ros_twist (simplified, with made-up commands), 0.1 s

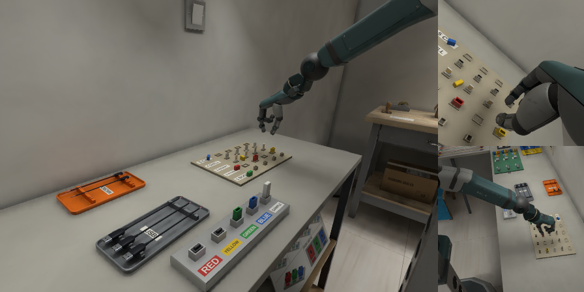R 34 -604 104, 0 0 -100, -7 -100 0, 8, tips 15 30 124, 15 64 125, 6 43 74. Base. Camera 745 -229 328, -73 -59 -35, -65 76 5

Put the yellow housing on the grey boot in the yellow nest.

twist: {linear: {x: 0.000, y: 0.000, z: 0.000}, angular: {x: 0.00, y: 0.00, z: 0.00}}
gripper: {position: 0.009}
thumb: {thumb_x: 0.000, thumb_y: 0.000, thumb_z: 0.000}
index: {index_x: 0.000, index_y: 0.000, index_z: 0.000}
middle: {middle_x: 0.000, middle_y: 0.000, middle_z: 0.000}
cmd_vel: {linear: {x: -0.143, y: 0.000}, angular: {z: -0.01}}
